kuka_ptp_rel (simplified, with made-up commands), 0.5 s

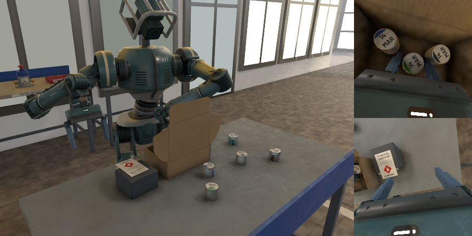R joints 18 65 -2 126 71 -98 21, 406 -341 199, 36 9 -93, 25 -97 1, 110. L joints 88 2 -124 115 48 -87 141, 368 17 33, 56 15 -82, 26 -97 0, 56. Torso joints 400. Base. Camera 1292 -418 596, -85 39 -35, 42 91 0

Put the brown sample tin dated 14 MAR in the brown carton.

R: PTP_REL {A1 0.41, A2 0.02, A3 -0.13, A4 -0.01, A5 0.16, A6 -0.23, A7 0.08}
L: PTP_REL {A1 11.15, A2 6.84, A3 9.83, A4 10.68, A5 12.62, A6 -4.63, A7 -2.25}
L: GRIP(72.0)
SET_torso({t1 -1.4})
